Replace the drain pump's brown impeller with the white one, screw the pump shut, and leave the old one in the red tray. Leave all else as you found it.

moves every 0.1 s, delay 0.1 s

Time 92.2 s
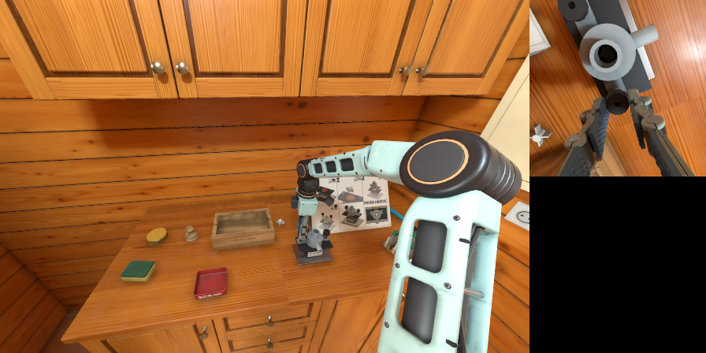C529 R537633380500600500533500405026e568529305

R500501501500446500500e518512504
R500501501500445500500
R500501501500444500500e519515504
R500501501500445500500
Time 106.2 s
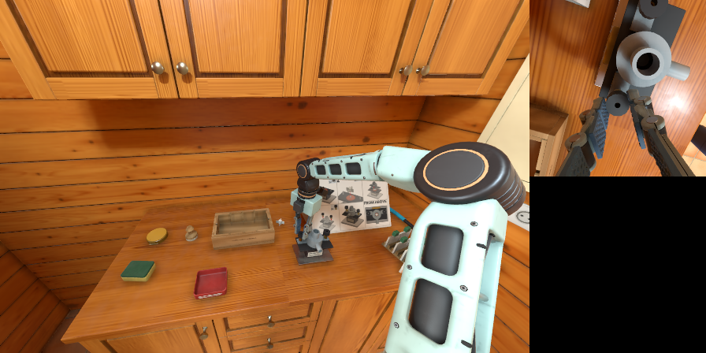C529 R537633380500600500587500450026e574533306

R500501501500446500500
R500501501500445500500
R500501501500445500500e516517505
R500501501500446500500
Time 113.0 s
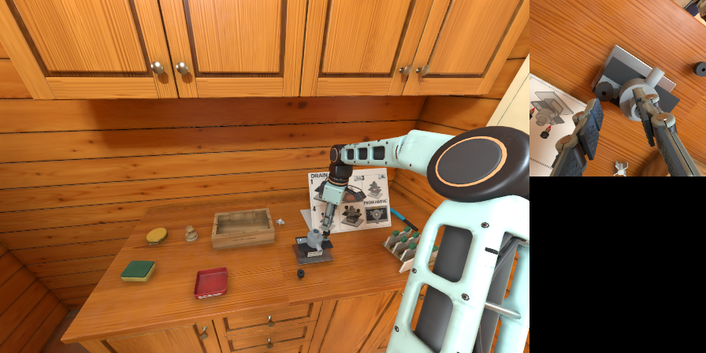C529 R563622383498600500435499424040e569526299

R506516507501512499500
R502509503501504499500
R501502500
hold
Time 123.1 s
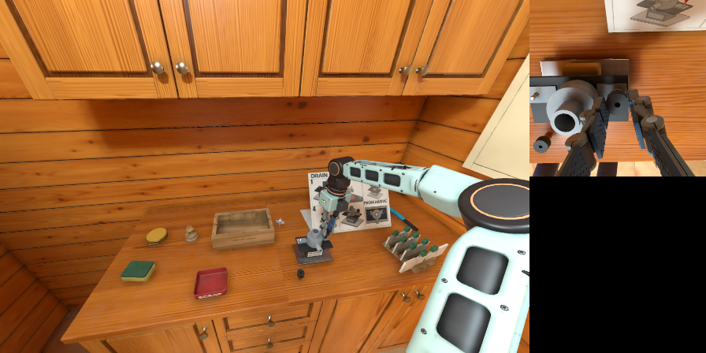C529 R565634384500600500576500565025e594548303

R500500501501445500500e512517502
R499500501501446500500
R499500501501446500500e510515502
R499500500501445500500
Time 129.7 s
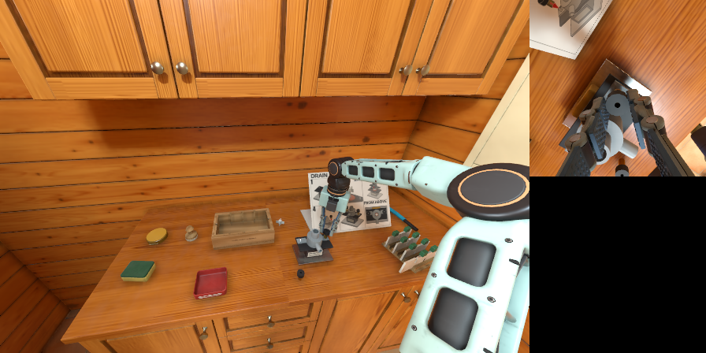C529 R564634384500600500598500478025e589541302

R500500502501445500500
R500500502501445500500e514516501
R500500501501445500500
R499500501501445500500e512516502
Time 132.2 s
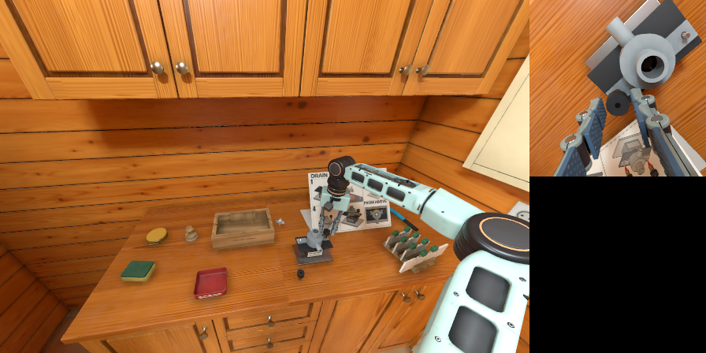C529 R564634385500600500420500559032e603564305

R500500500500554501500
R500500500500554501500e495487497
R500500500500555500500
R500500500500556500500e493487498
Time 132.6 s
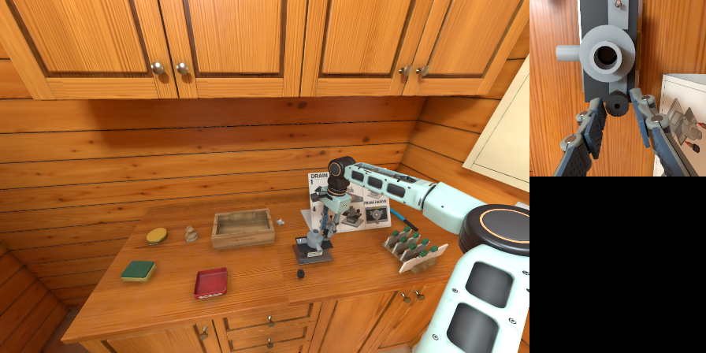C529 R564634385500600500489500599032e600557304

R499500500500554500500
R500500500500554500500e492487498
R500500501500555500500
R500500500500555501500
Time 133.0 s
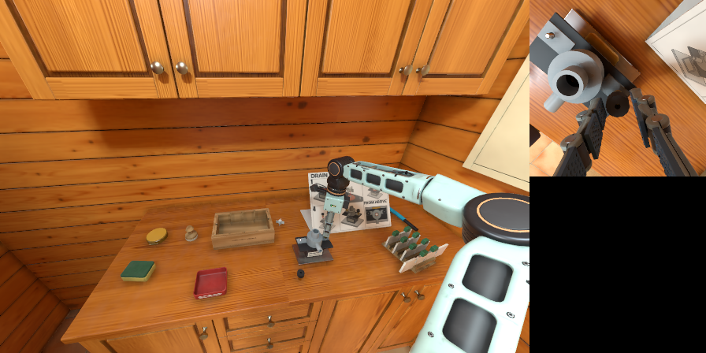C529 R564634385500600500557500582032e597551303

R500500500500554501500e490486498
R500500500500555500500
R500500501500555500500e488486499
R499500500500555500500
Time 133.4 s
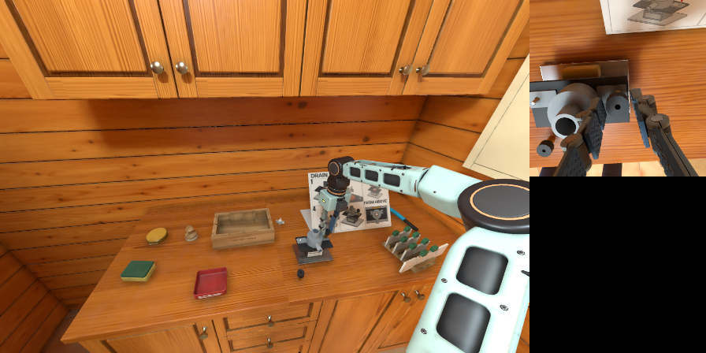C529 R564634385500600500600500505032e592544303

R500500500500555500500e488486499
R500500500500555500500
R500501500500554501500
R500500500501554500500e486488499
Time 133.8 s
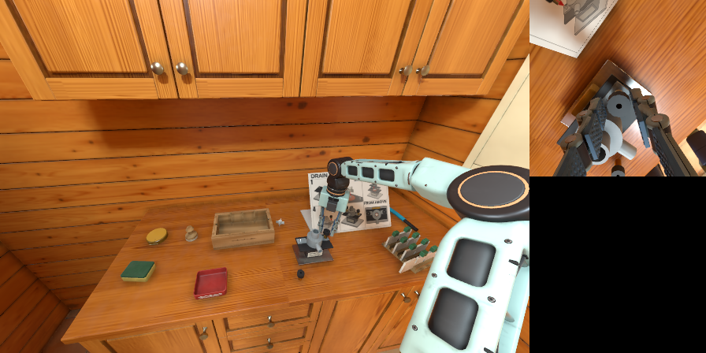C529 R564634385500600500571501430032e585539303

R500499500500555500500
R500500500500555501500
R500500501501555500500e484490500
R500500500500555500500
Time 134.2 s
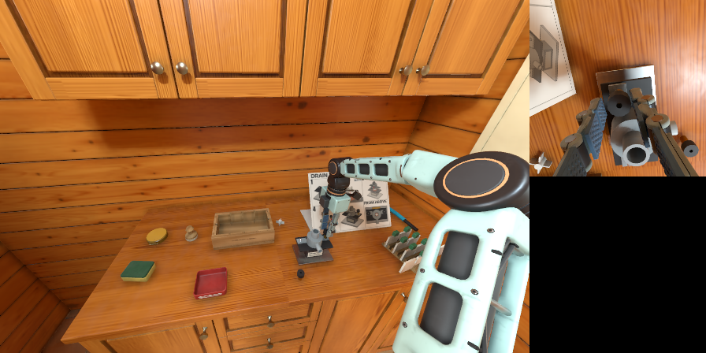C529 R564634385500600501497501400032e579534303

R500500500500555501500
R500500500500554500500e485491501
R500500500500551500500
R499500500500531500500
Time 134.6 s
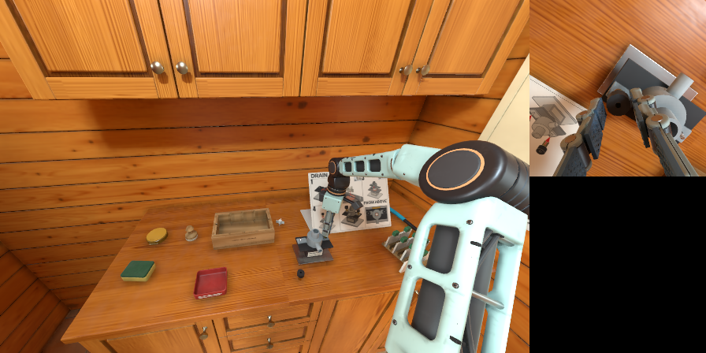C529 R564634385500600500433500425032e572530304

R500501501500511500500
hold
R500501500500500500467
hold
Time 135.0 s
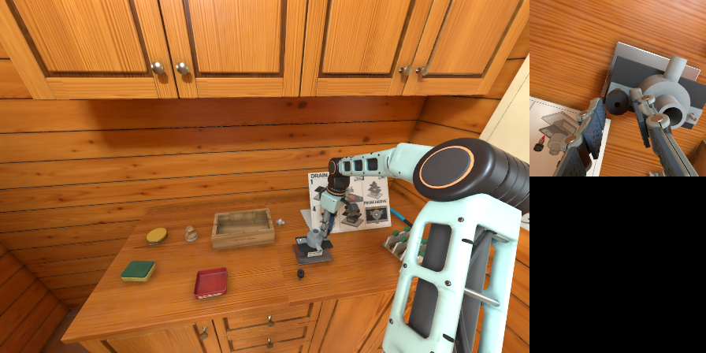C529 R564634385499600500426500433027e571530304

hold
hold
R500500500500496500500
R500500500500477500500
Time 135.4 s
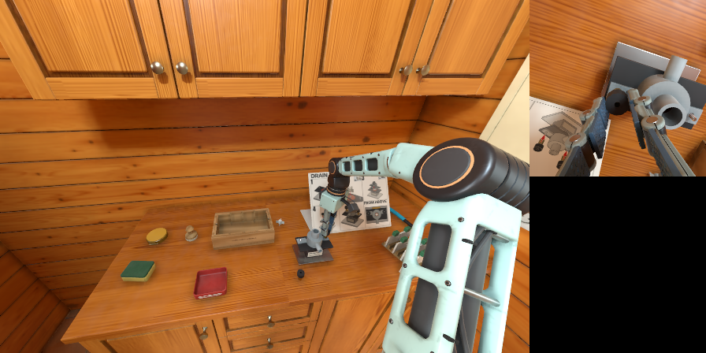C529 R564634385499600500428500431025e571530304

R500500500500456499500e514506498
R501500500500447499500
R501500501500445500500
R501500501501445500500e518510498
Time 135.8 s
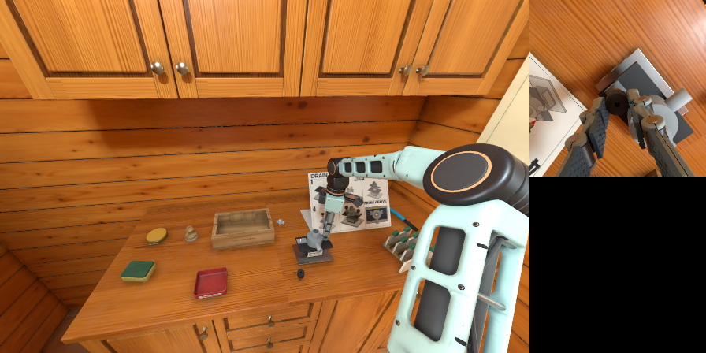C529 R564634385500600500492500400025e577533303

R501500501501446500500
R501500502500445500500
R501500502500446500500e517513500
R501500502500446500500
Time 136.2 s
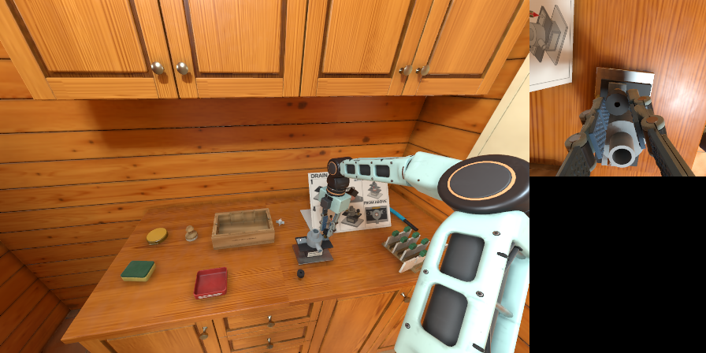C529 R564634384500600500574500433025e584538303

R501500502501446500500e517514500
R500500502501445500500
R500500502500444500500e515516501
R499500502500445500500
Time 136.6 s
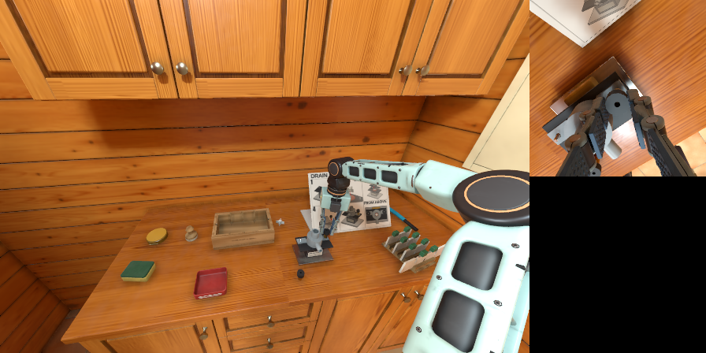C529 R564634384500600500600500499025e591544303

R499500502501446500500e513515501
R499500502501445500500
R498500502501444500500e512516502
R498500501501445500500
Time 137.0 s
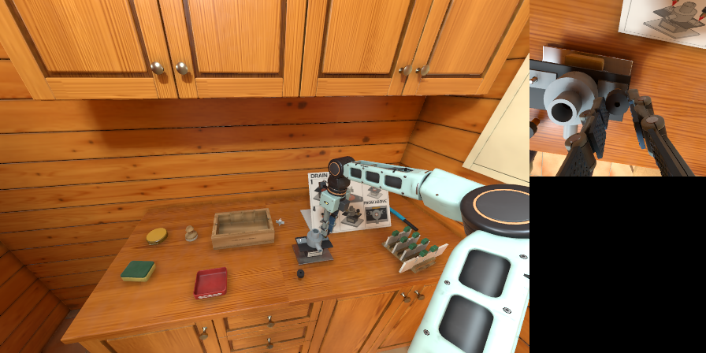C529 R565634385500600500561500579025e596550303

R498500501501446500500e510516502
R497500501501445500500
R497500500501444500500e509516502
R497500500500445500500
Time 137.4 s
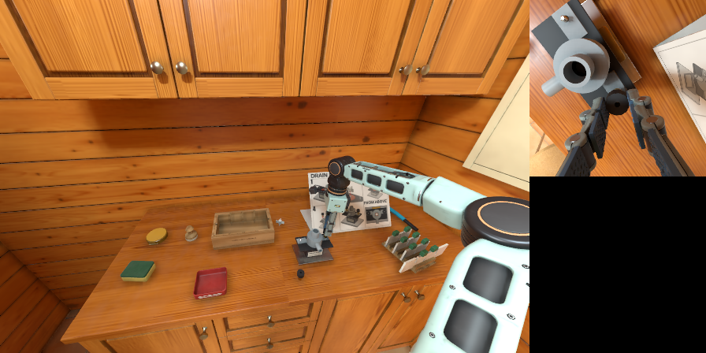C529 R565633385500600500494500600025e600557304

R497500500500445500500e508515502
R497500499500445501500
R497499499500445501500e507515501
R498499498500445500500
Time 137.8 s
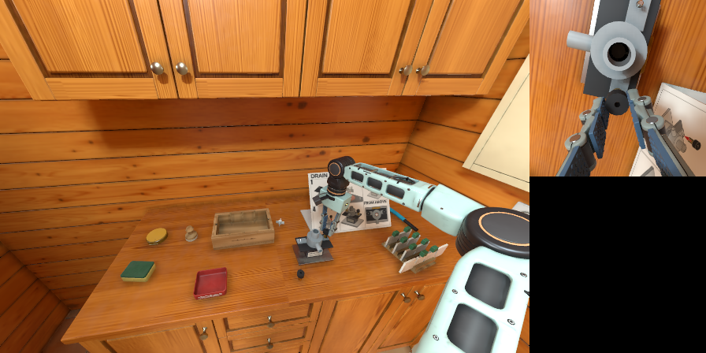C529 R565633385500600501417500556025e603563305

R498499498500449500514e505513502
R498499498499467500507
R499500499499488500500
hold
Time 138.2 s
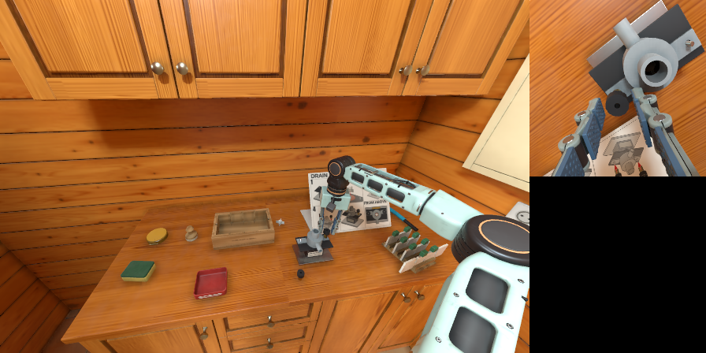C529 R564633385500600501402500519033e604566306

hold
hold
R500500500500523501500
R500500500500546501500e497490497
R500500500500554500500
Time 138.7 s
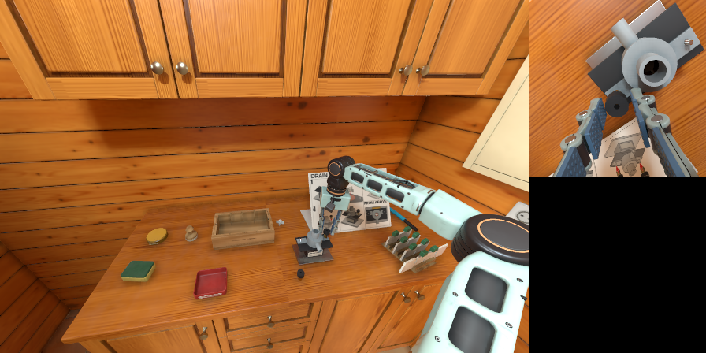C529 R564633385499600500413499550033e603564305

R500500500500555500500e495487498
R499500500500555500500
R500500500500555500500e494487498
R500500500500554500500
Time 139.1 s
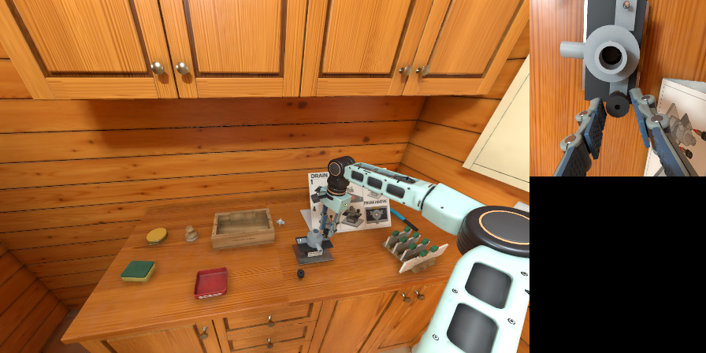C529 R564634385500600500469500595033e601558304

R500500500500554501500
R500500500500554501500e492486498
R500500500500555500500
R500500500500555500500e491486499
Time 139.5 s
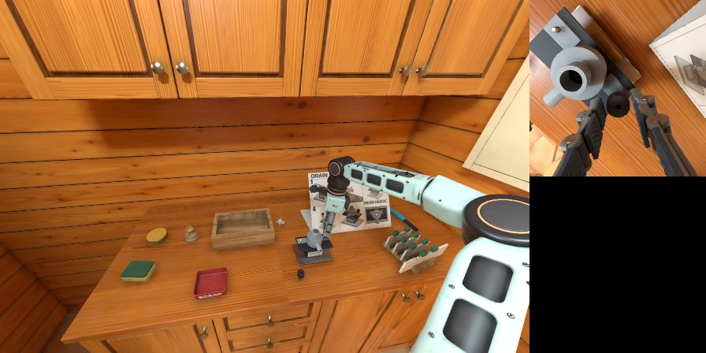C529 R564634385500600500556500583033e597551303

R499500500500555500500
R500500500500555500500e489486499
R500500501500555500500
R500500501500555501500e488487499
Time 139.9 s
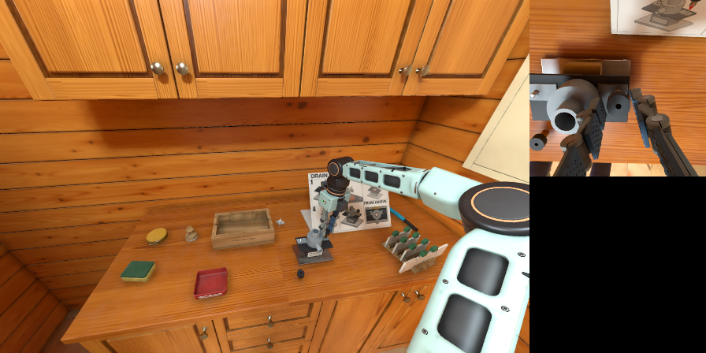C529 R564634385500600500597500525033e592545303

R500500501501554501500
R501500500500554500500e487487499
R500500500500555500500
R500501500500554500500
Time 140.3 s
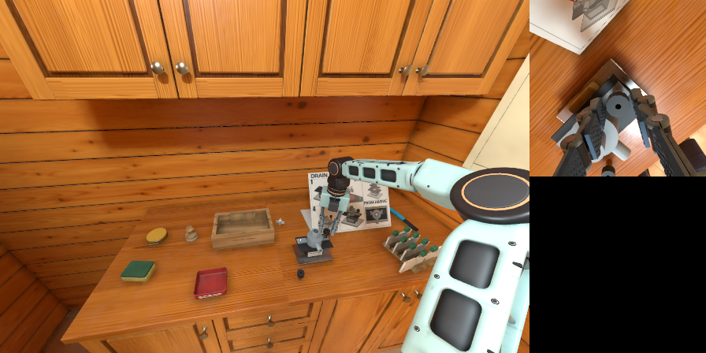C529 R564634385500600500578501438033e586539303

R500500500500555500500e485489500
R500500500500555501500
R501500500500555501500
R500500500500554500500e485490501
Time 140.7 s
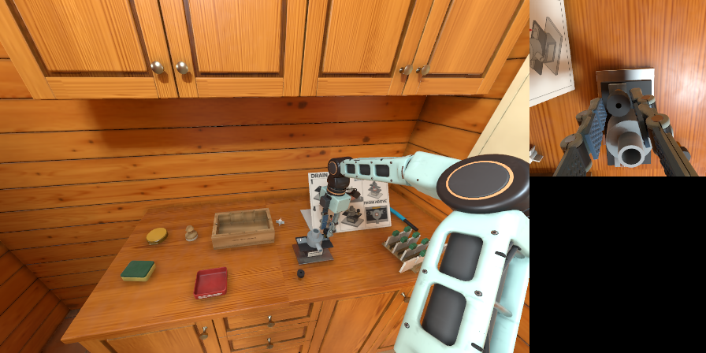C529 R564634385499600500507500400033e579534303

R499500500500554500500
R500500500500555500500
R500500500500551500500e486493501
R499501501500532500500
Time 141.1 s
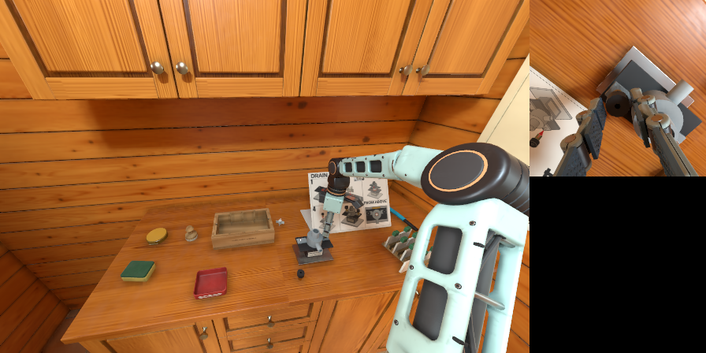C529 R564634385500600501441500420033e572530304

R500501501500512500500
R500501501
R500501501500499500467
hold
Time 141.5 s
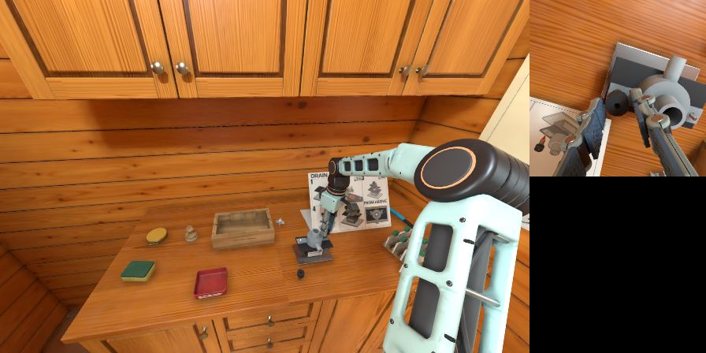C529 R564634385499600500426500433033e572530304

hold
hold
hold
hold
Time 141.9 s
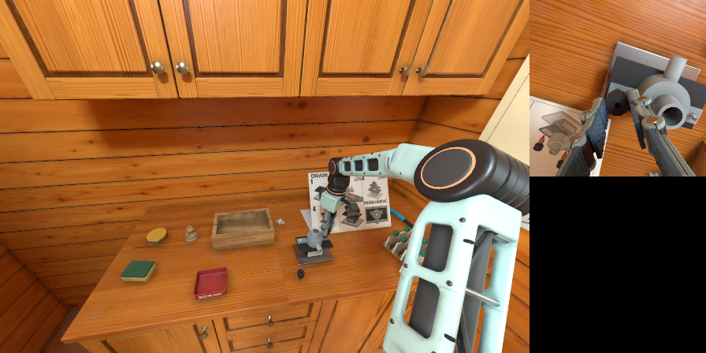C529 R564634385499600500427500432026e572530304

R500500500500496499500
R500500500501477499500
R500500500501457500500e513506498
R501500500500448500500
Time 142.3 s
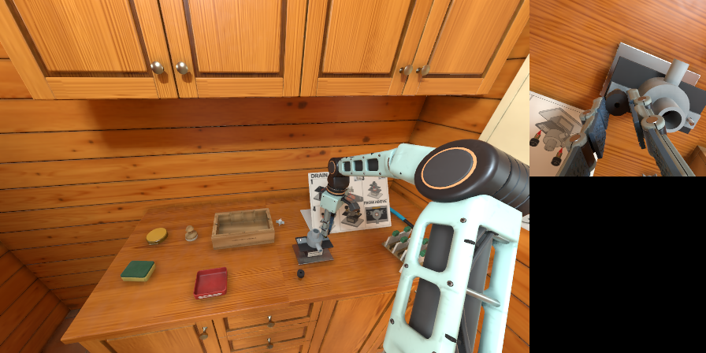C529 R564634385500600500453500412026e574531303

R501500500500445500500e517509498
R501500500501445500500
R501500501501445500500e518510498
R501500501501445499500
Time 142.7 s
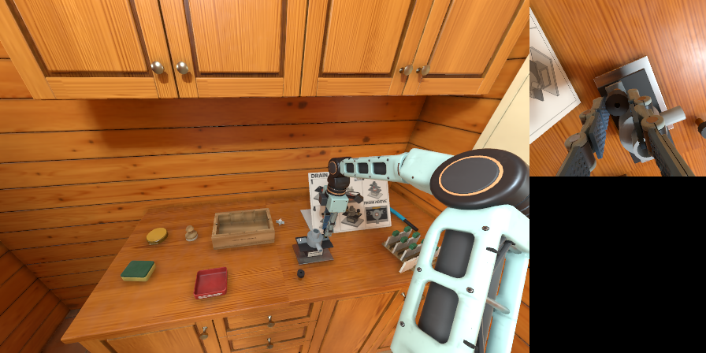C529 R564634385500600500532500405025e581535303

R501500501501445500500e517513499
R501500502500445500500
R501500502500446500500e516514500
R500500502501445500500
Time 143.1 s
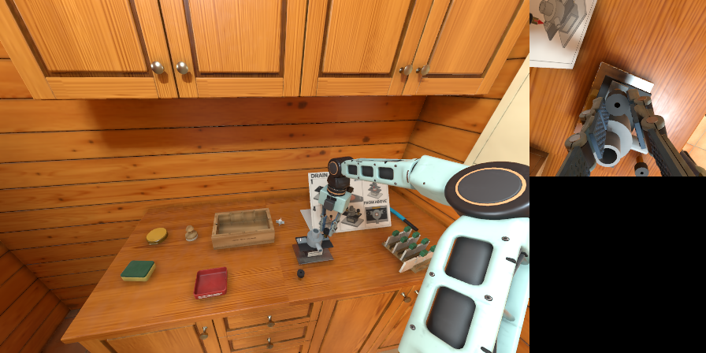C529 R564634385500600500591500459025e588541303

R500500502501445500500e515515500
R500500502501445500500
R500500502501445500500e514516501
R499500502501445500500
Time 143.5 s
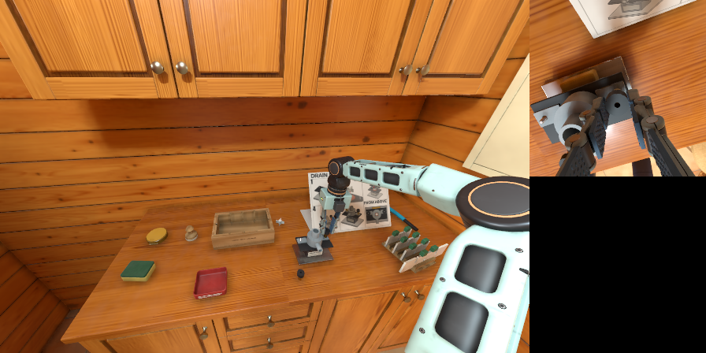C529 R565633385500600500596500529025e594547303

R499500502501445500500e512516502
R498500502501445500500
R498500501501445500500e510516502
R498500501501445500500
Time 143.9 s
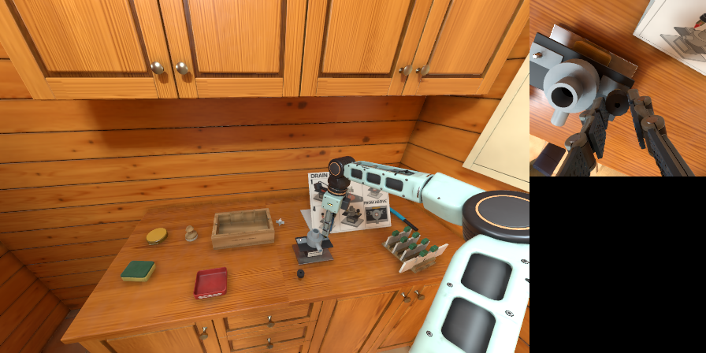C529 R565634385500600500544500590025e598554304

R498500501501444500500e509515502
R498500500501445500500
R498500500501445500500e507515502
R498500500500445500500
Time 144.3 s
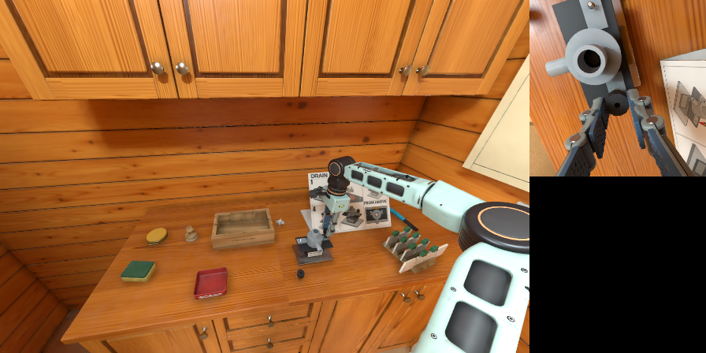C529 R565634385500600500464500593025e601560305

R498499499500445500500e507515501
R498500499500445500500
R499500499500449501500
R499498499499468500500e502508502
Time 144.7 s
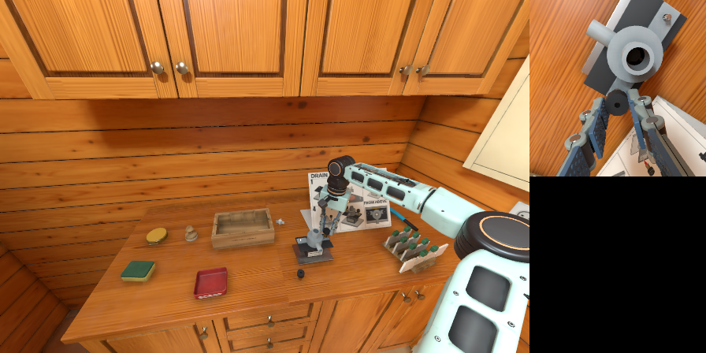C529 R565633385500600501407500537025e604565305

R499496499499489500500
hold
hold
hold
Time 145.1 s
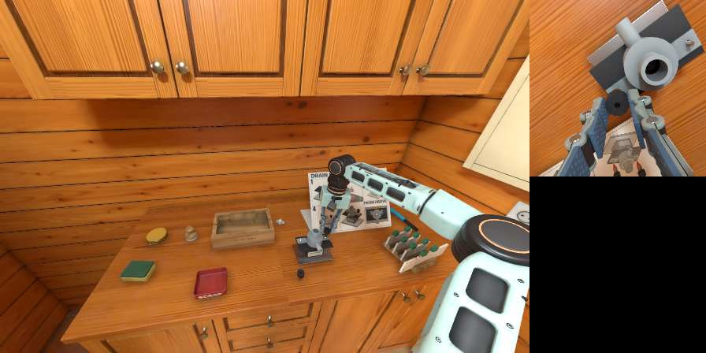C529 R565632385500600501402500519025e604566306

R500493499
R501488498500504500500
R506490497500515500500
R511497496500528500500
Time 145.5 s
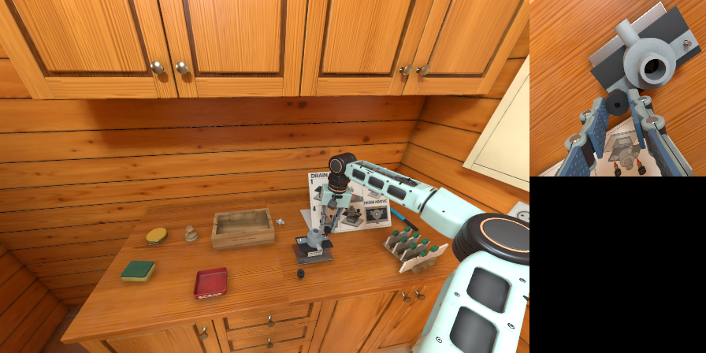C529 R566629384500600501404500529025e604563305

R514503495500539501500e504494491
R514507495500546501500e504495491
R514508495500549500500e502492491
R512509495499550500500e501492492
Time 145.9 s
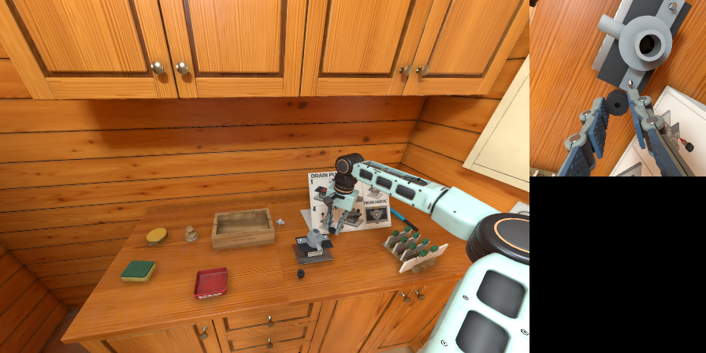C529 R571631382500600501441499581025e605560300

R512510495500551500500e501492492
R512511496500550500500e500492493
R511511496500550500500e499491494
R511512496500550500500e498491495
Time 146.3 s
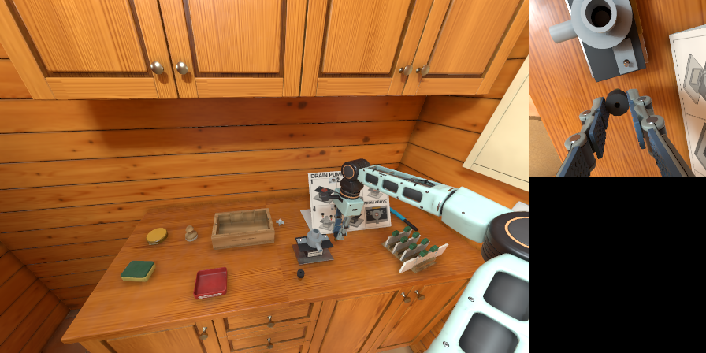C529 R577636380500600500513500599025e605557297

R510513496500551500500e497491495
R509513496500550500500e497492496
R508513497500550500500e497493498
R507514497500550500500e496492499
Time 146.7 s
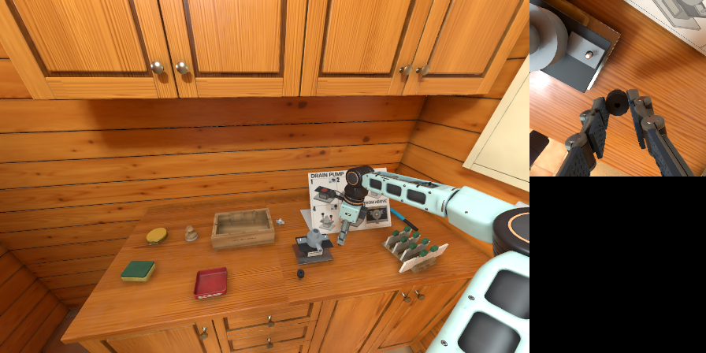C529 R580641379500600500571500570025e604553296

R506515498500550500500e494492500
R505515498500549500500e494493502
R504516498500544500500e495495503
R503516499500535500500e496497503
